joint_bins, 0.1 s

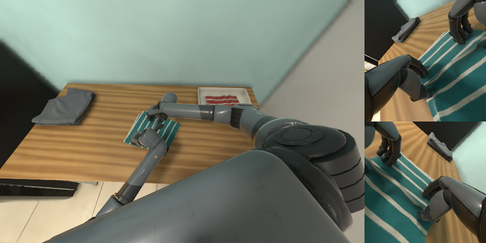R joints 38 34 -62 85 51 -41 0, 577 -29 819, -1 0 -100, 59 81 0, 41, tips 17 18 124, 26 76 125, 6 76 125, -15 76 121. L joints 5 12 -51 96 -26 -93 93, 456 80 819, 0 0 -100, -75 -66 0, 41, tips 17 -18 123, 26 -76 124, 6 -75 124, -15 -76 121. Torso joints 747. Base. Head -22 58. Camera 114 -26 1487, 49 -20 -85, -38 -93 0

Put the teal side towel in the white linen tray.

128 127 128 126 129 129 127 112 128 128 128 128 128 128 128 128 128 128 128 128 128 128 128 126 128 129 129 111 128 128 128 128 128 128 128 128 128 128 128 128 128 128 128 128 128 128
